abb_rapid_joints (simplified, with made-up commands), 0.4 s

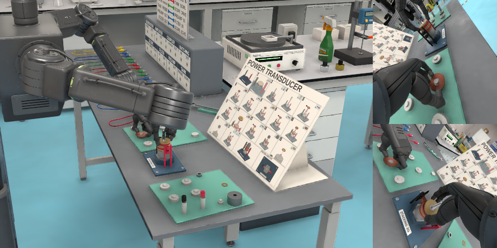R joints 81 37 -107 126 33 -63 76, 422 -35 87, 0 -1 -100, 87 50 0, 38, tips 12 14 105, 20 65 105, 5 65 105, -9 35 47, -18 35 43. L joints 90 56 -132 116 59 -17 13, 406 161 13, 0 0 -100, -45 89 0, 22, tips 14 -15 91, 14 -63 92, 6 -37 62, -8 -34 56, -17 -33 50. Torso joints 784. Base. Camera 9 -1325 753, 32 85 -41, 94 -35 2
T_ROB_R: MoveAbsJ [80.7,37.3,-107.3,126.4,32.9,-63.5,75.8], v10, fine, tool0;
T_ROB_R: g_MoveTo 38.2;
T_ROB_R: Set_thumb [12.5,14.1,104.8];
T_ROB_R: Set_index [20.4,65.1,105.5];
T_ROB_R: Set_middle [5.0,64.6,105.5];
T_ROB_R: Set_ring [-8.5,34.9,47.1];
T_ROB_R: Set_little [-18.3,35.1,42.7];
T_ROB_L: MoveAbsJ [89.8,56.1,-131.6,116.4,58.6,-16.7,12.7], v10, fine, tool0;
T_ROB_L: g_MoveTo 22.3;
T_ROB_L: Set_thumb [13.5,-14.7,91.0];
T_ROB_L: Set_index [13.8,-62.7,91.8];
T_ROB_L: Set_middle [5.6,-36.5,62.0];
T_ROB_L: Set_ring [-7.9,-33.7,55.6];
T_ROB_L: Set_little [-17.4,-32.8,50.4];
Set_torso [783.6];
Set_base [0.0,0.0,0.0];

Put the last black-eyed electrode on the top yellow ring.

T_ROB_R: g_MoveTo 54.0;
T_ROB_R: Set_thumb [12.5,5.9,104.8];
T_ROB_R: Set_index [20.4,72.5,105.4];
T_ROB_R: Set_middle [5.0,72.4,105.5];
T_ROB_R: Set_ring [-8.5,33.7,52.1];
T_ROB_R: Set_little [-18.4,33.6,46.6];
T_ROB_L: g_MoveTo 17.8;
T_ROB_L: Set_thumb [12.8,-17.1,90.1];
T_ROB_L: Set_index [13.8,-57.8,90.0];
T_ROB_L: Set_middle [5.6,-36.5,59.5];
T_ROB_L: Set_ring [-7.9,-33.7,53.6];
T_ROB_L: Set_little [-17.4,-32.8,48.9];
